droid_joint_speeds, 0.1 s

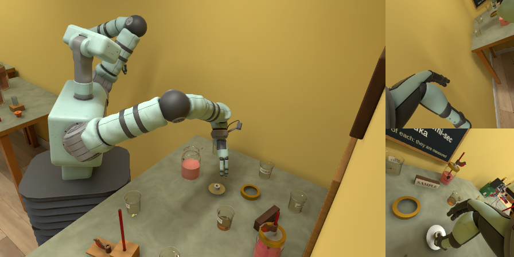R joints 124 41 -123 85 -106 108 -55, 542 -208 103, 13 1 -99, -24 -97 -4, 50, tips 13 8 105, 18 71 106, 3 71 105. L joints 146 35 68 137 -78 -124 -104, 131 434 260, 0 0 -100, -100 0 0, 81, tips 13 10 103, 18 -89 104, 3 -89 105. Torso joints 234. Camera 240 -990 759, 19 84 -51, 98 -19 5

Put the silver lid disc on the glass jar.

[-0.03, 0.00, -0.05, 0.03, 0.06, 0.06, -0.18, 0.37, 0.000, 0.000, 0.000, 0.000, 0.000, 0.000, 0.000, 0.000, 0.000, 0.00, 0.01, -0.01, 0.00, -0.01, -0.01, -0.01, 0.00, 0.000, 0.000, 0.000, 0.000, 0.000, 0.000, 0.000, 0.000, 0.000, 0.000]
